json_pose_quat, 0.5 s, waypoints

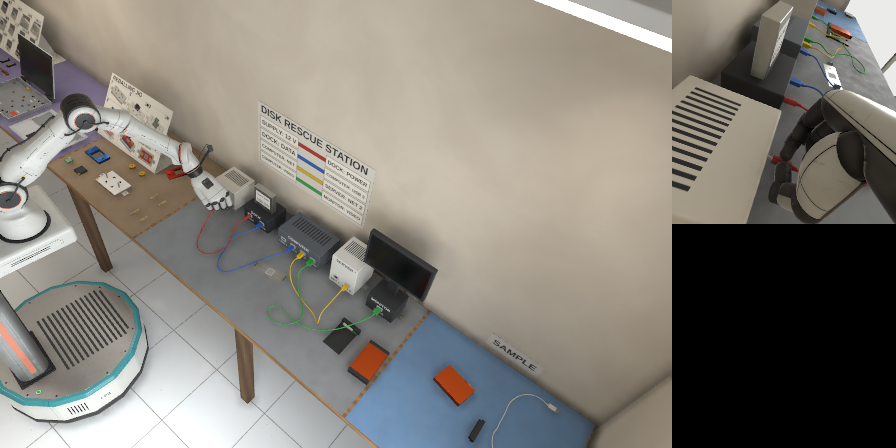R 734 -233 29, 26 2 -97, 3 -100 -1, 0, tips 25 53 154, 26 78 156, 9 64 89, -14 61 79, -32 60 72. Base. Camera -63 -1500 1550, 53 43 -73, 71 -70 11
{"arm": {"position": [0.734, -0.233, 0.029], "rotation": [0.006, -0.992, -0.013, -0.129], "gripper": 0.000, "thumb": [0.025, 0.053, 0.154], "index": [0.026, 0.078, 0.156], "middle": [0.009, 0.064, 0.089], "ring": [-0.014, 0.061, 0.079], "little": [-0.032, 0.060, 0.072]}, "base": [0.000, 0.000, 0.000]}

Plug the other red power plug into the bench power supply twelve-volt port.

{"arm": {"position": [0.743, -0.233, 0.030], "rotation": [0.007, -0.991, -0.014, -0.130], "thumb": [0.028, 0.068, 0.146], "index": [0.029, 0.064, 0.148], "middle": [0.009, 0.065, 0.086], "ring": [-0.015, 0.063, 0.077], "little": [-0.031, 0.060, 0.071]}}
